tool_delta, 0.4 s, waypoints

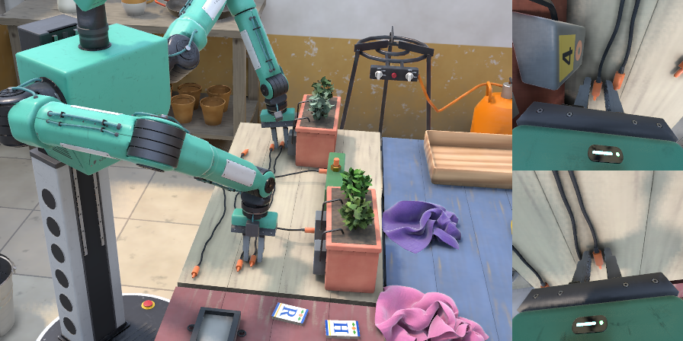R 1 1051 1401, -3 99 -14, 99 1 -15, 24. L 93 1050 2024, 13 99 -1, -98 14 14, 24. Base. Camera 1066, 0 50 87, 100 -1 0

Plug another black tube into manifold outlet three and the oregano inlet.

R500500500500500500476 L500500500501499500476 B500500500
